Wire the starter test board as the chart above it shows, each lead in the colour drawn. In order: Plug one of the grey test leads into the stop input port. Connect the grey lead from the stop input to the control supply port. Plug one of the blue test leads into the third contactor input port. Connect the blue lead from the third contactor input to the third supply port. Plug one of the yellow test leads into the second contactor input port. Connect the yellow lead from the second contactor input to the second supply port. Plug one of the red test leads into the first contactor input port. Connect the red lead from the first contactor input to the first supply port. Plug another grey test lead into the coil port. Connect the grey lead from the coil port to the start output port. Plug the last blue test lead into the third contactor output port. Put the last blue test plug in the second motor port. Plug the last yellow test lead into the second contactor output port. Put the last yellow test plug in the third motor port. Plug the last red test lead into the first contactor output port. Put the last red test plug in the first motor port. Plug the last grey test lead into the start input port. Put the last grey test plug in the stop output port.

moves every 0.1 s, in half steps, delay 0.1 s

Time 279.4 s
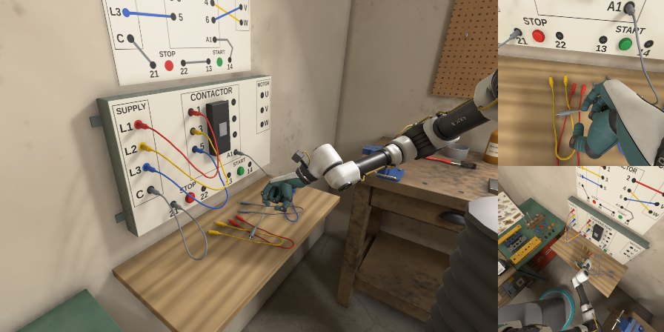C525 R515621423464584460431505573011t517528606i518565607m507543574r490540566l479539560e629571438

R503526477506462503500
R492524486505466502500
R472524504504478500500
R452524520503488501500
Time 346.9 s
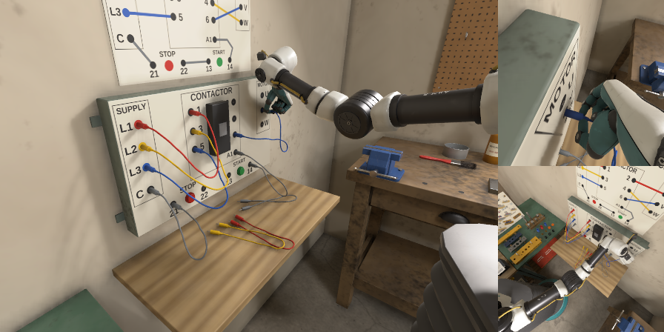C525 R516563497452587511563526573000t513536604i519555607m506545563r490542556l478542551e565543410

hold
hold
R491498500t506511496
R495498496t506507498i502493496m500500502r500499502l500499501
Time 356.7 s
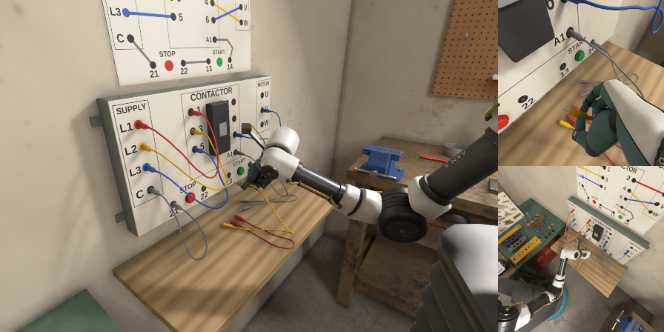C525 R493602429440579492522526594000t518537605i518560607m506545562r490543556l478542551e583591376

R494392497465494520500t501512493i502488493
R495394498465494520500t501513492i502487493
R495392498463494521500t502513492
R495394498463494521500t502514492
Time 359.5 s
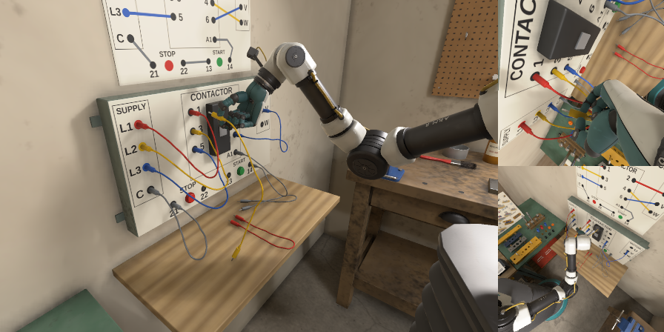C525 R480547417418525449499590545000t518537605i518560607m506545562r490543556l478542551e576566404

R570504591500506484500
R569504590501504486500
R565514587498506485500
R559528584497512483500
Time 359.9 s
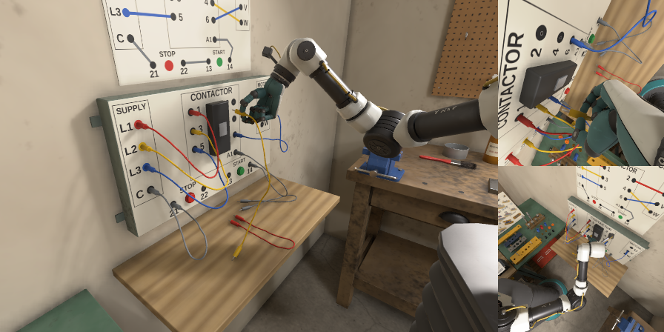C525 R494549436419534453511589544000t518537605i518560607m506545562r490543556l478542551e591557417

R540544574495520482500
R516550560495526482500
R486542545495524487500t501507497i501494497
R464522539496516493500t501509496i501492496
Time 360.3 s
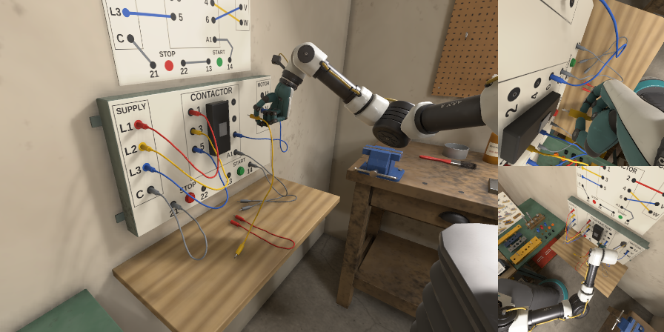C525 R503557452418541461526588539000t518537605i518560607m506545562r490543556l478542551e595553419

R461506529498508497500t502510495i502491495
Rt502511494i502490494
R493496499t502513493i502488493
Rt501511494i502489494
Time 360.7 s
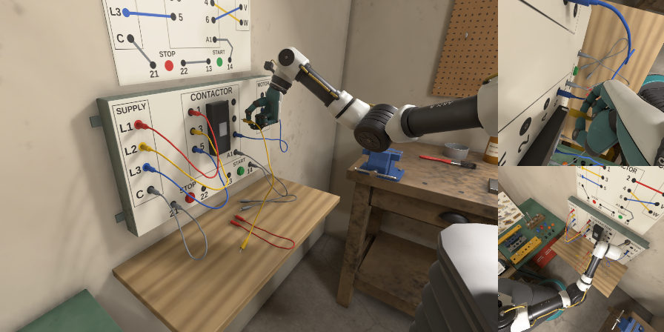C525 R496561459417544466532588535000t518538605i518559607m506545562r490543556l478542551e582554415

Rt501507497i501494497r500500499
Rt501505498i501495498
hold
R499496494t501506497
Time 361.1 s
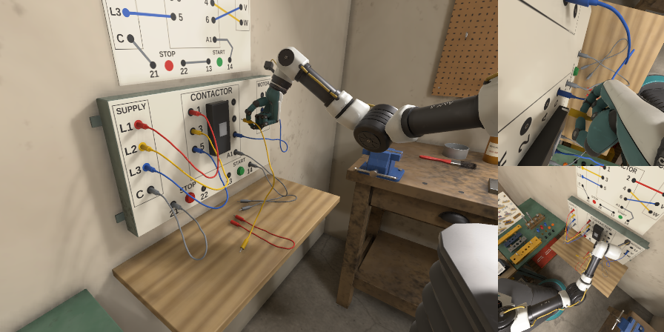C525 R497561459417544466532588535000t518537606i518560607m506545562r490543556l478542551e582554415

R501496493
hold
R502496496
hold
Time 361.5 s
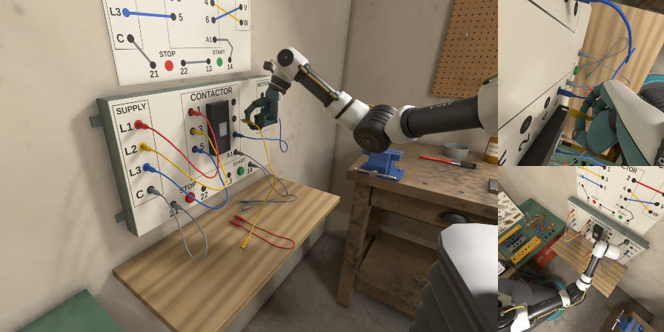C525 R496561458417544466532588535000t518537606i518560607m506545562r490543555l478542551e582554415

hold
R489496504500502500500
R477498513
R472500516499502498500
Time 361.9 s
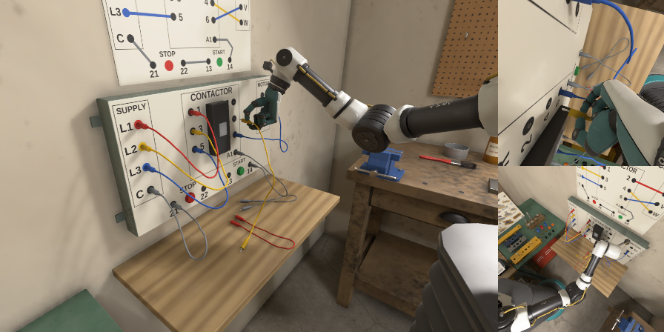C525 R495561459416544467532588534000t518537606i518560607m506545562r490543555l478542551e580554414

R477500513499502498500
R486498508t500507496i501493496
R493496504t500506497i501494497
hold
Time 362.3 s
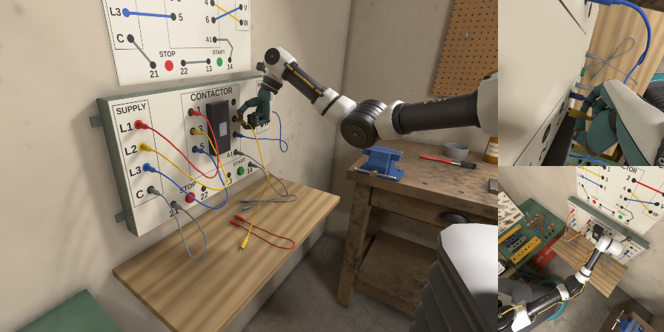C525 R490562462417544467533588533000t517537606i518560607m506545562r490543555l478542551e572550412

Rt502507496i502493496
Rt502509495i502491495
R499496498t502510495i502490495
Rt502512494i501489494
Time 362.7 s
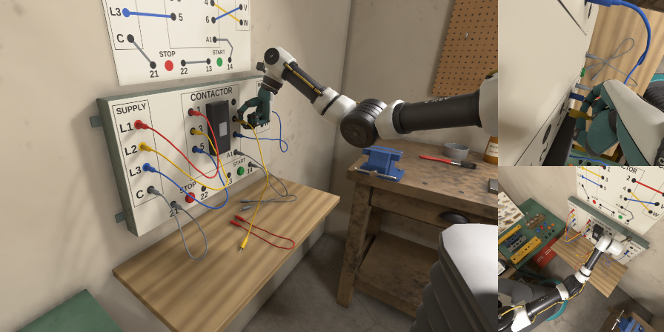C525 R490562462417544467533588534000t517538605i519560607m506545562r490543555l478542551e571550411

R502496496t503514492i502487492
R508496493
R509496492
Rt501510495i502490495
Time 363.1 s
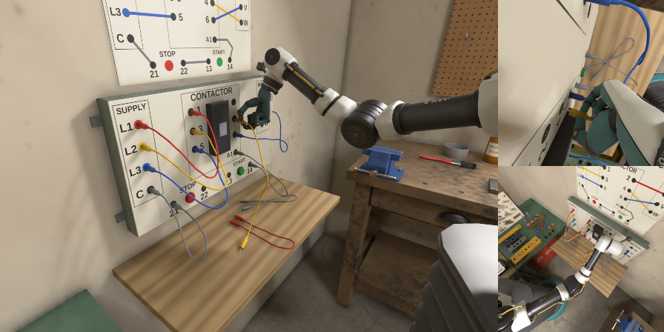C525 R491562462416544467533588534000t518538605i518560607m506545562r490543555l478542551e572550412

Rt501505498i501494498
hold
Ri501494497
hold
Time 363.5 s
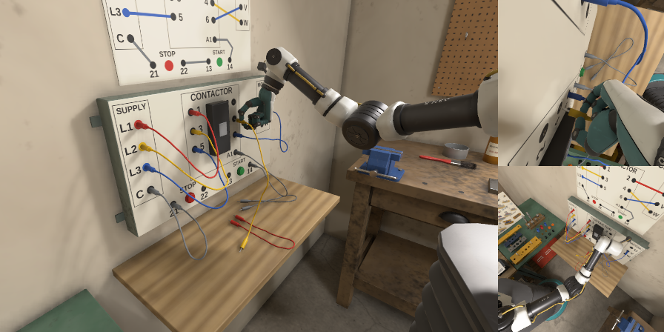C525 R491561462416544467533588534000t518538606i518560608m506545562r490543555l478542551e573551412

hold
R505496497
hold
hold
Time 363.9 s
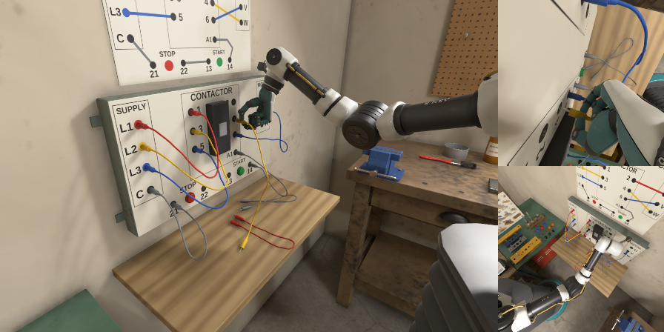C525 R491562462416544467533588534000t518537606i518560607m506545562r490543555l478542551e573551412

hold
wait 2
R502492499502496503500
R504490502505492504500
R500492504
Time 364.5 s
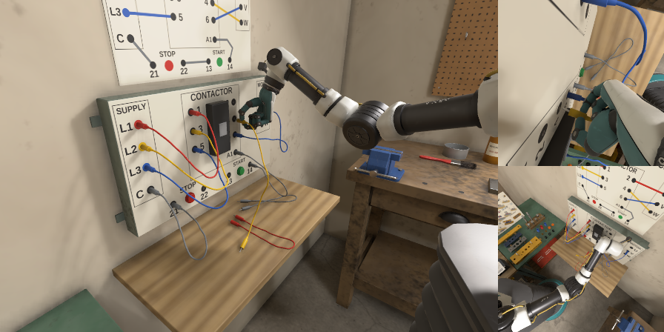C525 R491561462416544466532588534000t518537606i518560607m506545562r490543555l478542551e574551412

R496494505501496502500
hold
hold
hold
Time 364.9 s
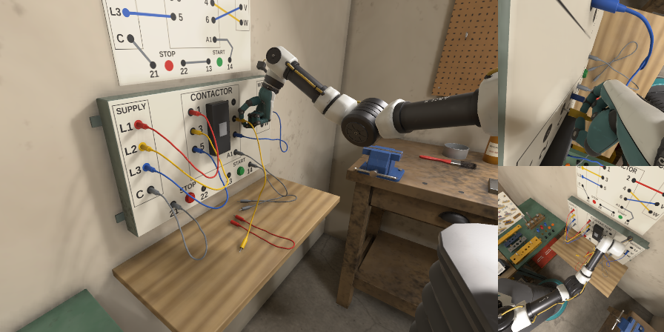C525 R491561463417543464530588536000t518537606i518560607m506545562r490543555l478542551e572549412

R502496496
hold
R502496499
R503494501
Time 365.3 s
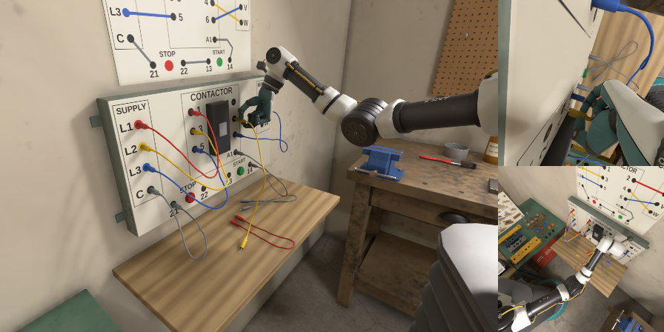C525 R491561463417543464530588536000t518537606i518560607m506545562r490543555l478542551e572549412

R502494503
R498496504
R493496504t500507496
R490496503t501508495i502492496
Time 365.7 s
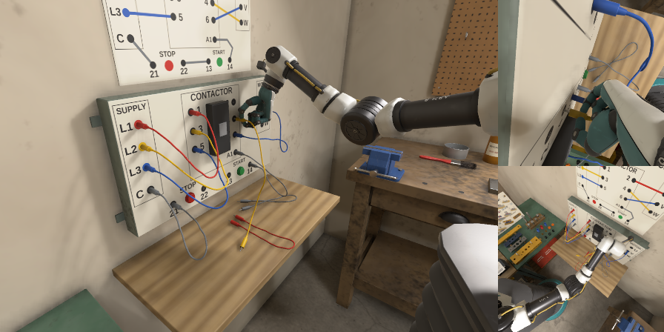C525 R491561464417543464530588536000t518537606i518560607m506545562r490543555l478542551e571548412

R490496503t502510495i502490495
Rt503511494i502489494
Rt503512493i502487493
Rt503514492i503486492
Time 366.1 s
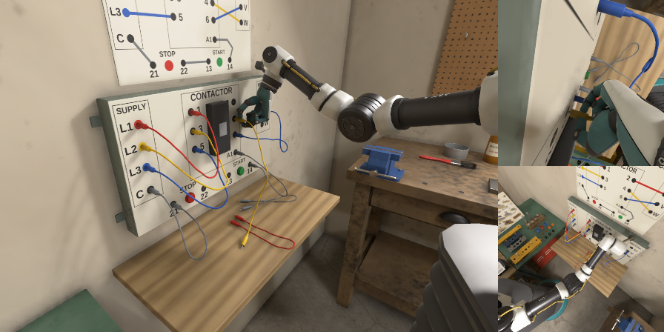C525 R489561465417543464530588536000t516538605i518560607m506545562r490543555l478542551e569546411

hold
Rt502510494i502489494
R499496498t501504498i501496498
R501496497t500499500i500501500
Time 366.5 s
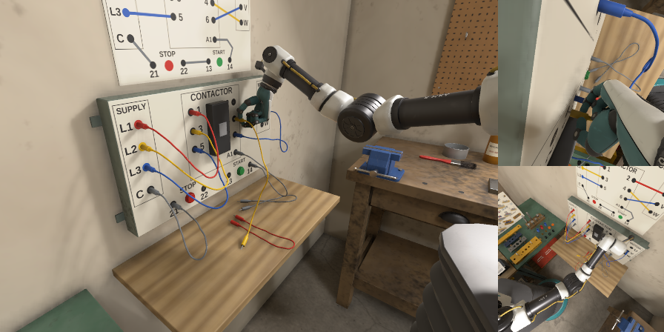C525 R489561465417543464530588536000t516538605i518560607m506545562r490543555l478542551e569546411

R502496496t500498500i500502500
R503496494t500498500
R507496489500502500500
R512498484499506498500
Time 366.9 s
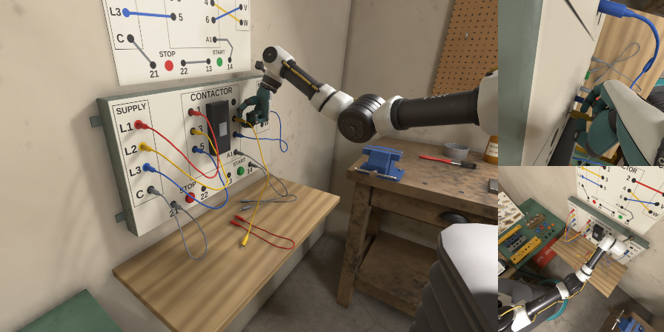C525 R489561465417543464530588536002t516536605i518562608m506545562r490543555l478542551e570547412

R514500480498506497500
R514500480497506495500
hold
R503498494t501498500m500499503r500499502l500499501
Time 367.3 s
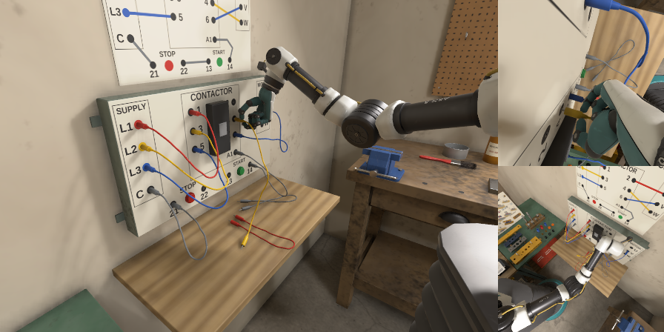C525 R491561463416544467533588534003t516536605i518562608m506545562r490543555l478542551e573550412

Rm500499507r500498506l501498505
Rt501504501i500495500m500499511r500497510l501497509
Rt501504501
R504496495i501495501
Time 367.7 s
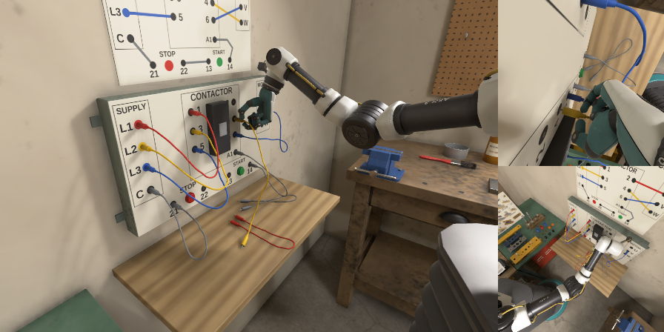C525 R491562462417544467534588533002t517535606i518561608m506543570r490541562l479539556e573550412

Rt500497500i500499500
Rt501502497i501496497m500500499r500500499l500501499
Rt501507495i501492494m500500497r500500497l501500497
Rt501507496i501493496l501500497
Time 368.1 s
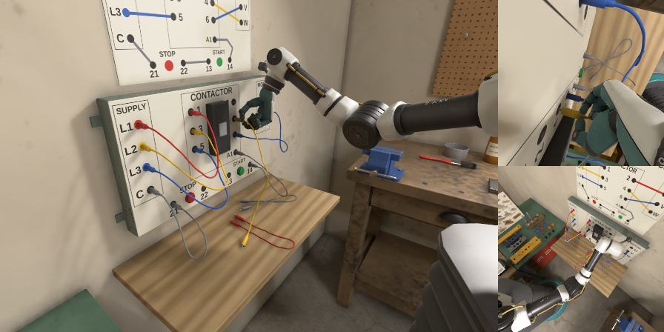C525 R492562462417544467534588533000t517536606i519557608m506543574r490540566l479539559e573551412

Rt501504499i501496499m500500497r500500497l501501497
R500496500m500500497r500500497l501501497
R495496503m500500497
R491496505t501505498i501495498m500500497r500501497l500500498
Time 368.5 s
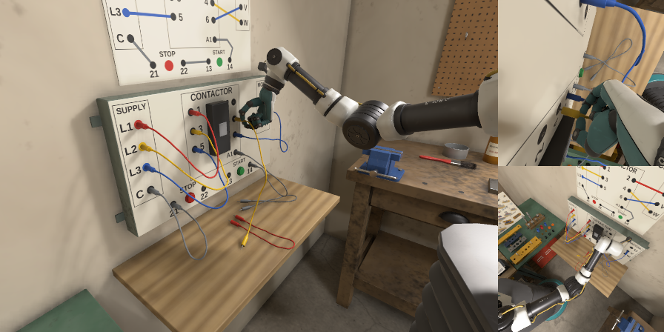C525 R492562462417545467534588533000t517537605i519556607m507544570r490540562l479540555e573551412

R487496505t502506497i501494497m500500497l500500498
R483496507t502508496i501493496m500500497r500501497l500500498
R481496511t502509496i501492496m500500497l500501498
R481498511t503509495i502491495m500501498r500501498
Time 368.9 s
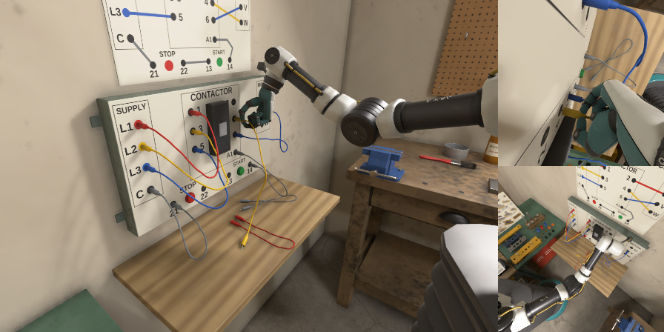C525 R491561463417545467534588533000t516538605i519556607m507544566r490541558l479540553e570549411

Rt503511495i502489495m500501498
Rr500501499l500501499
Rr500501499
Rt503511494
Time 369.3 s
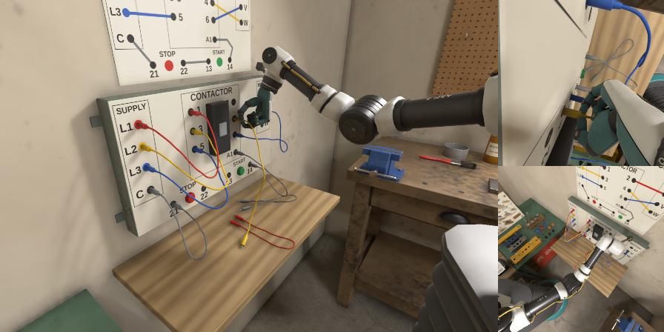C525 R490562463417545467534588533000t516539605i520556607m507545563r490542557l478541551e569547411

Rr499501500
R490496503t503506496i501493496m500500502r500500502l500499501
R495496498t502497499i499502499m500499507r500498506l501498505
R498496497t502491503i499508501m500500508l501498507
R504496495t501491502i498509502r500499507l501499506
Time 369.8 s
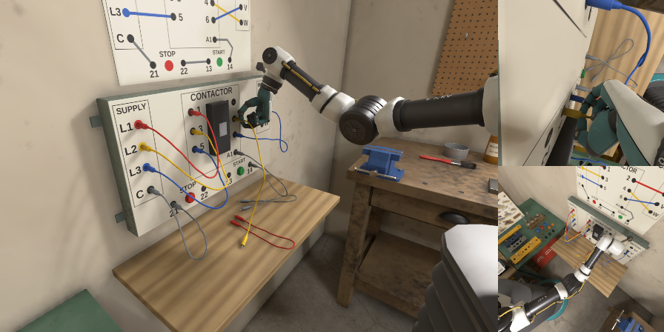C525 R490562463416545468534588533000t516538605i519556606m507544566r490542559l478540553e569548411

R516490496t502492502i499507502m500500502
R531482498t500497500i499502500m500499504r500500502l500500502
R555474492r500500501
R572476480501498502500i500500499r500500501
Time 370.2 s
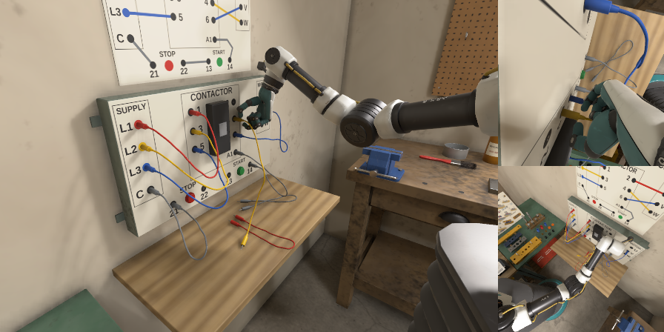C525 R492561464417544467534588533011t518528607i517565608m507544572r490540565l479539559e573549413

R565484456508490502500
R544494436513480502500
R528500415517470502500
R521502403520466503500
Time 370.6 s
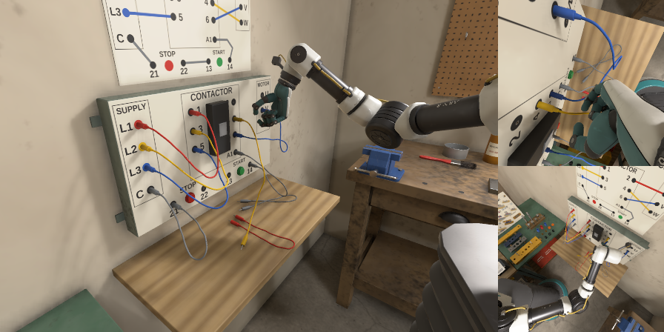C525 R504558457418545465531586540011t517528607i517565607m507543574r490540566l479539559e593553419

R522502398523464503500
R524504397523464503500
R524504397522462502500
R521502403520464503500
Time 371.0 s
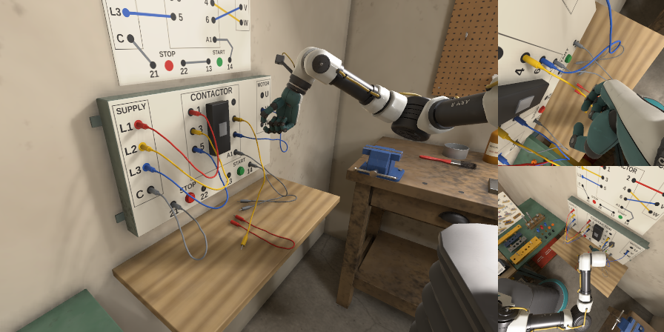C525 R509560438426550455518579558011t517528607i517565607m507543574r490540566l479539559e612549423

R512500436513476502500
hold
R497498495
hold
